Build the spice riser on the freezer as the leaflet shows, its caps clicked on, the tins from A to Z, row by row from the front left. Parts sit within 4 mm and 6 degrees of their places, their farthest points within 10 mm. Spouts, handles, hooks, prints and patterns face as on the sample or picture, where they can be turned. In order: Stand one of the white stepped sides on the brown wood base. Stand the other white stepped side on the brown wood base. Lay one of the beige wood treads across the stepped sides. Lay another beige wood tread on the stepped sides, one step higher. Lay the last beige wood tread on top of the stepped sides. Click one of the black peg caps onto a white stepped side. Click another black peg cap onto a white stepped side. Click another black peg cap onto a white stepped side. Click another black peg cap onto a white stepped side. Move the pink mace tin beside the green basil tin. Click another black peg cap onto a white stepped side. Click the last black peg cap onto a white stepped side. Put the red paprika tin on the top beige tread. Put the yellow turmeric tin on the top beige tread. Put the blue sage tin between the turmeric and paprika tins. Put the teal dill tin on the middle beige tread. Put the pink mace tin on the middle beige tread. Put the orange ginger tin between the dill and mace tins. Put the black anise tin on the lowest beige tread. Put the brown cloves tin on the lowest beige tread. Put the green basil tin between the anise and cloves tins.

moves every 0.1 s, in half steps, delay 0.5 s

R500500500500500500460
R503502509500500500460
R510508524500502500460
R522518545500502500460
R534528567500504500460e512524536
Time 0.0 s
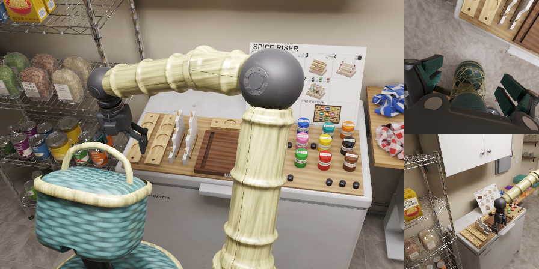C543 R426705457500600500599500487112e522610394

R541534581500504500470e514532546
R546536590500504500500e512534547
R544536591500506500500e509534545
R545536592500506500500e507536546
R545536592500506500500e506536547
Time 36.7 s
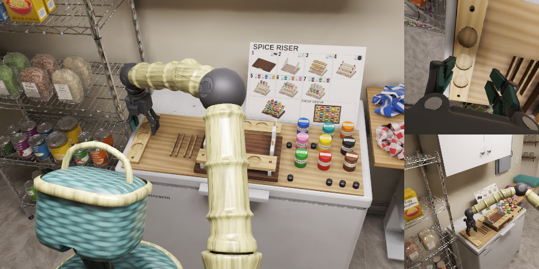C543 R424753530500600499596500473074e498653444

hold
hold
R502510499499500498500
R504522501
R504528499
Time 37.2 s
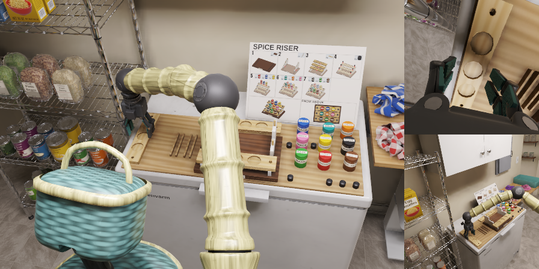C543 R422756532499600500597501476074e497657446

R502526499
R502518499
R500512500
hold
hold
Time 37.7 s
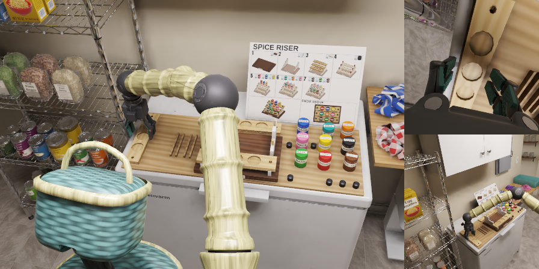C543 R423760532500600499597500476074e496658447

R500498500500500500476
hold
hold
hold
R500498500
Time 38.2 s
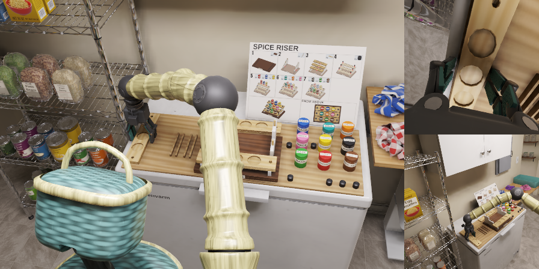C543 R423763532500600500597500476073e496659448

R500484500
R500464500e506488492
R502434499e509474484
R508412497500504500500e511462477
R524404490500512500500e521450469
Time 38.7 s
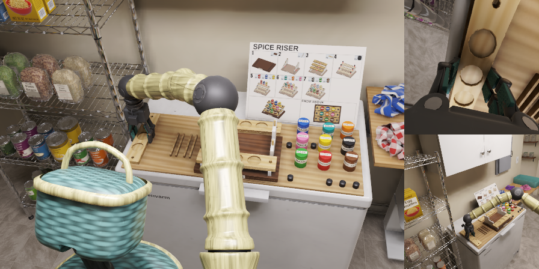C543 R423763532500600499597500476057e496659448

R542408481500522500500e534444463
R560420477500530500500e543442458
R572430475499534498500e548444454
R575444472497536499500
R575454472498538501500
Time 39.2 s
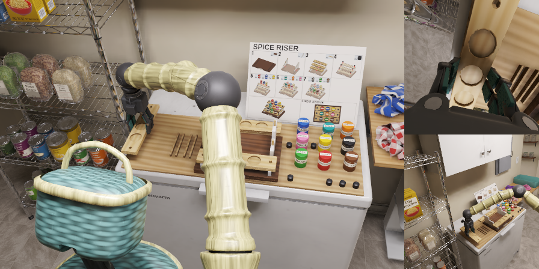C543 R426745531500600500596500472057e499651443

R575464472500538500500
R577468471499538498500e544460455
R574472470499538498500e544466457
R575476472500538500500
R575480472500536500500
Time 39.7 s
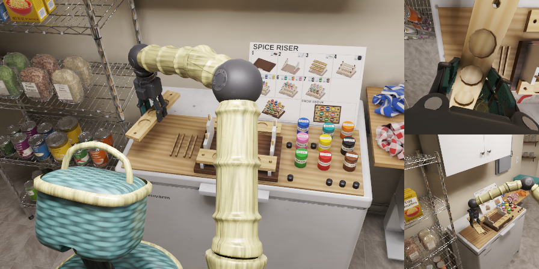C543 R444728524500600500582500443057e511636430

R575482472497536499500
R575486472497538499500e534474457
R576488474500538500500e534476457
R575492472500536500500e532476457
R574494470499536498500e528478459
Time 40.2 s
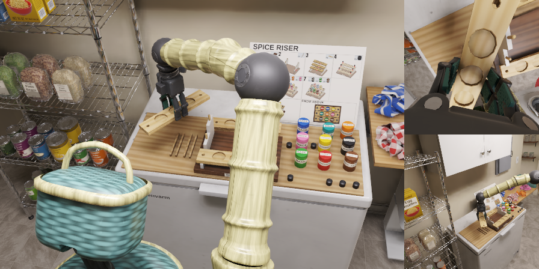C543 R465721516500600501557501418057e523626417

R573498473499538498500e526480459
R575502472499538498500e524482460
R575506472500536500500
R575512472500536500500
R575524472499538498500e519490470
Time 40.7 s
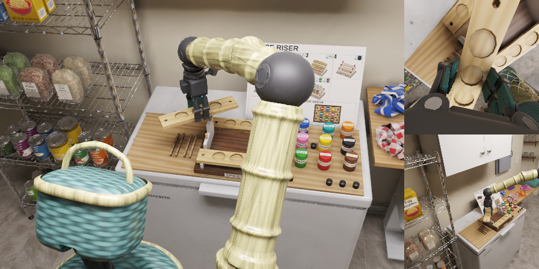C543 R487719508500600500522500402057e532619406

R569536474499536498500
R554548479500526500500
R535550486500516500500
R515540495499508498500
R502526499
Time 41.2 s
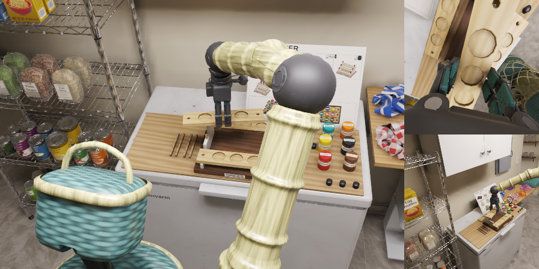C543 R506722501500600500490500400057e538615396

hold
R499502498
hold
hold
hold
